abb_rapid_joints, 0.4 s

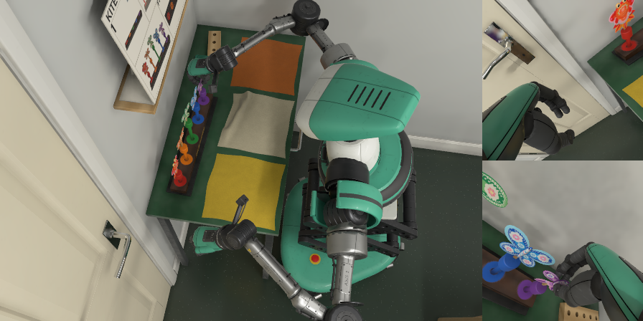R joints 108 61 -85 111 56 -83 54, 589 -265 915, 2 -20 -98, 99 -12 4, 4, tips 15 37 124, 24 56 125, 6 56 125, -10 41 58, -22 41 52. L joints 138 96 -108 133 77 -73 35, 457 320 933, 0 0 -100, -100 6 0, 26, tips 15 -26 124, 24 -67 126, 7 -67 125, -10 -41 66, -21 -39 60. Torso joints 148. Base. Camera 278 706 2293, 8 -44 -89, -99 -14 -2
T_ROB_R: MoveAbsJ [107.6,60.6,-84.8,110.9,55.7,-83.1,54.2], vmax, fine, tool0;
T_ROB_R: g_MoveTo 4.1;
T_ROB_R: Set_thumb [15.0,37.1,124.4];
T_ROB_R: Set_index [23.7,55.8,125.4];
T_ROB_R: Set_middle [6.3,56.5,125.1];
T_ROB_R: Set_ring [-9.6,41.5,57.8];
T_ROB_R: Set_little [-21.8,41.4,52.1];
T_ROB_L: MoveAbsJ [138.3,95.8,-107.7,132.7,77.1,-73.1,35.5], vmax, fine, tool0;
T_ROB_L: g_MoveTo 26.4;
T_ROB_L: Set_thumb [14.9,-25.9,124.1];
T_ROB_L: Set_index [23.5,-67.2,125.6];
T_ROB_L: Set_middle [7.0,-67.4,124.8];
T_ROB_L: Set_ring [-9.7,-40.6,65.6];
T_ROB_L: Set_little [-21.0,-38.8,59.8];
Set_torso [147.7];
Set_base [0.0,0.0,0.0];

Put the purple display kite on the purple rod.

T_ROB_R: MoveAbsJ [108.5,60.4,-84.0,110.5,56.8,-84.2,53.3], vmax, fine, tool0;
T_ROB_R: g_MoveTo 10.5;
T_ROB_R: Set_thumb [14.8,33.5,124.7];
T_ROB_R: Set_index [23.7,59.6,125.7];
T_ROB_R: Set_middle [6.3,60.1,125.2];
T_ROB_R: Set_ring [-9.7,41.3,58.0];
T_ROB_R: Set_little [-21.3,40.5,52.7];
T_ROB_L: MoveAbsJ [138.4,95.8,-107.7,132.7,77.1,-73.1,35.4], vmax, fine, tool0;
T_ROB_L: g_MoveTo 26.3;
T_ROB_L: Set_thumb [15.3,-25.4,124.3];
T_ROB_L: Set_index [24.3,-67.0,125.6];
T_ROB_L: Set_middle [7.3,-67.2,124.8];
T_ROB_L: Set_ring [-9.7,-40.7,65.5];
T_ROB_L: Set_little [-20.8,-38.7,59.9];
Set_base [-0.1,0.0,0.0];
